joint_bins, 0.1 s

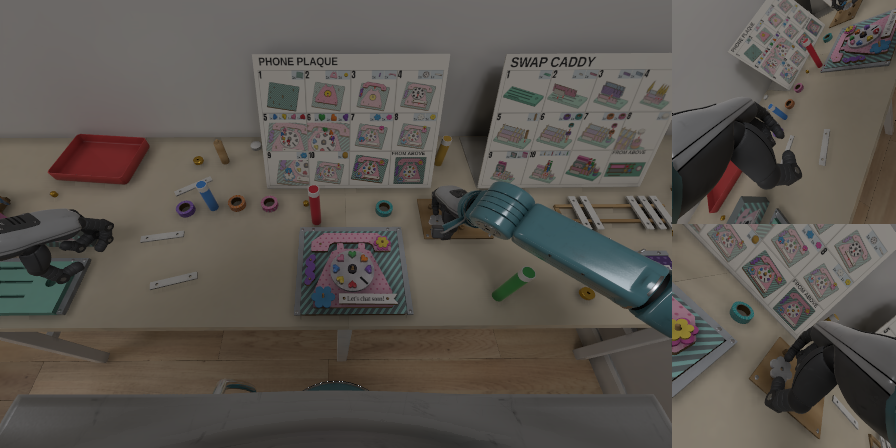R joints 35 45 -55 103 21 -60 51, 493 -228 821, 0 0 -100, 100 7 0, 17, tips 17 24 107, 17 68 108, 6 44 64. L joints 71 104 -91 128 83 -29 -6, 338 387 953, 0 0 -100, -87 50 -1, 13, tips 17 -27 106, 18 -67 108, 6 -44 74. Torso joints 345. Base. Head 0 57. Camera 125 0 1388, 54 0 -84, 0 -100 0

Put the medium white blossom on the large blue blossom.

128 127 124 137 128 127 122 6 128 128 128 128 128 128 128 128 128 128 128 128 128 128 128 128 34 128 128 128 128 128 128 128 128 128 129 128 128 128 128 128
